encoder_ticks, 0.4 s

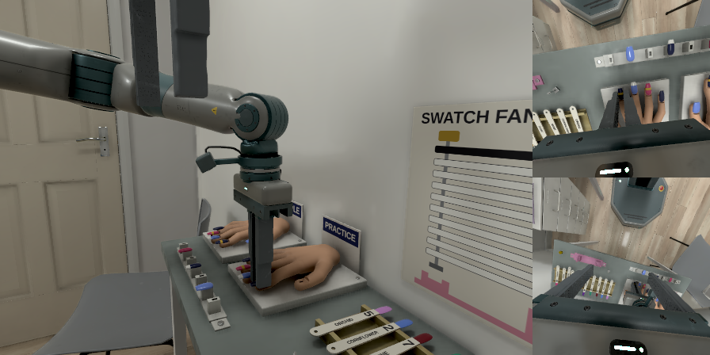R joints 116 30 -100 113 -68 85 -100, 512 -103 321, 0 0 -100, 0 100 0, 128. L joints 82 9 -98 70 -95 78 -126, 682 -1 41, 0 0 -100, 14 99 0, 12. Torso joints 721. Camera 426 -408 288, 54 83 -17, 84 -55 0
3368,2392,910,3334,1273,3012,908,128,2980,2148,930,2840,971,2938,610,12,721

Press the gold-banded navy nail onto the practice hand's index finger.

3371,2393,911,3339,1275,3012,912,128,2984,2153,931,2852,971,2940,617,8,721
